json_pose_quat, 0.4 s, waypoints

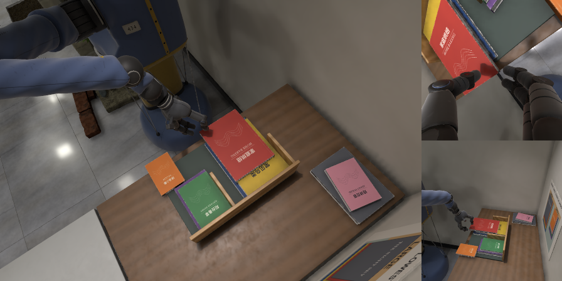R 634 -59 100, 33 33 -89, -62 -63 -46, 45, tips 0 -35 177, 15 33 178, -15 33 178. Base. Camera 1118 -205 992, -41 16 -90, 55 83 -10
{"arm": {"position": [0.634, -0.059, 0.100], "rotation": [0.219, -0.898, 0.371, -0.092], "gripper": 0.045, "thumb": [0.000, -0.035, 0.177], "index": [0.015, 0.033, 0.178], "middle": [-0.015, 0.033, 0.178]}, "base": [0.000, 0.000, 0.000]}

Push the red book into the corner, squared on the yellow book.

{"arm": {"position": [0.673, -0.034, 0.092], "rotation": [0.219, -0.898, 0.371, -0.091], "thumb": [0.000, -0.034, 0.176]}}
